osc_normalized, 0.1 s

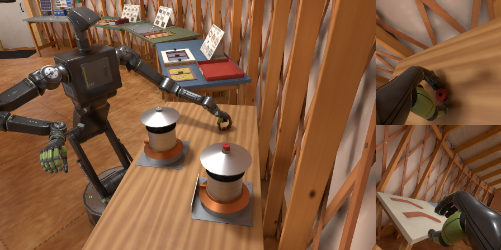R 496 -428 292, 71 -27 -65, 49 -48 73, 42, tips 15 18 124, 21 75 125, 4 75 125, -12 75 122, -28 77 109. L 559 541 18, 0 1 -100, -50 -86 -1, 38, tips 15 -20 125, 23 -73 125, 7 -73 125, -10 -40 66, -21 -39 59. Base. Camera 1385 -637 943, -59 61 -53, 73 68 -4

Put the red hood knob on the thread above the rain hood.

[0.000, 0.000, 0.000, 0.000, 0.000, 0.000, 0.13, 0.000, 0.000, 0.000, 0.000, 0.000, 0.000, 0.000, 0.000, 0.000, 0.000, 0.000, 0.000, 0.000, 0.000, 0.000, 0.000, 0.000, 0.000, 0.000, 0.000, 0.000, 0.42, 0.000, -0.019, 0.000, 0.000, 0.016, 0.000, 0.000, 0.016, 0.000, 0.000, 0.000, 0.000, 0.000, 0.000, 0.000, 0.000, 0.000, 0.000]
